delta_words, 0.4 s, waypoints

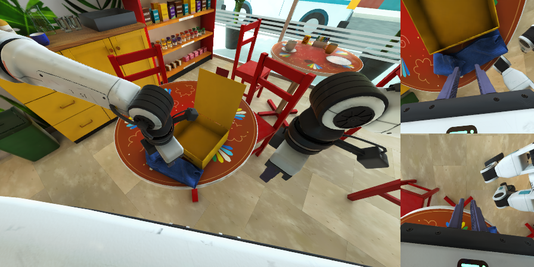R 195 375 148, 0 100 0, -73 0 -68, 17. L -115 410 219, -12 98 15, 63 19 -75, 41. Base. Head 9 52. Camera 1254, 0 78 62, 100 0 0

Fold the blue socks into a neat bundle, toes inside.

R right 0 L right 83 near 33 tipnear 4 ccw 24 tipright 5 open 7 B500500500 E499500
